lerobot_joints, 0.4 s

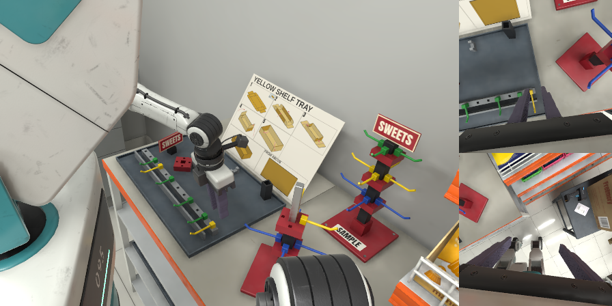R joints 102 40 -78 123 -71 101 -84, 334 -133 276, 0 0 -100, -17 -98 0, 128. L joints 115 91 -126 129 75 -77 63, 350 394 108, 16 6 -99, 38 -93 1, 30. Torso joints 387. Base. Camera 239 -263 763, 16 80 -58, 99 -17 4
{"right_j1.pos": 102.3, "right_j2.pos": 39.9, "right_j3.pos": -77.8, "right_j4.pos": 122.8, "right_j5.pos": -70.9, "right_j6.pos": 101.2, "right_j7.pos": -84.1, "right_grip.pos": 100, "left_j1.pos": 115.2, "left_j2.pos": 90.5, "left_j3.pos": -125.5, "left_j4.pos": 129.1, "left_j5.pos": 74.8, "left_j6.pos": -77.4, "left_j7.pos": 62.8, "left_grip.pos": 23, "t1.pos": 387.2, "forward.pos": 0.0, "left.pos": 0.0, "turn_left.pos": 0.0}

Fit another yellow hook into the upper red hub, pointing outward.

{"right_j1.pos": 102.4, "right_j2.pos": 39.8, "right_j3.pos": -77.8, "right_j4.pos": 122.8, "right_j5.pos": -70.9, "right_j6.pos": 101.2, "right_j7.pos": -84.0, "right_grip.pos": 100, "left_j1.pos": 110.1, "left_j2.pos": 95.1, "left_j3.pos": -128.6, "left_j4.pos": 132.0, "left_j5.pos": 65.2, "left_j6.pos": -73.0, "left_j7.pos": 67.8, "left_grip.pos": 23, "t1.pos": 387.3, "forward.pos": -0.1, "left.pos": 0.0, "turn_left.pos": 0.0}
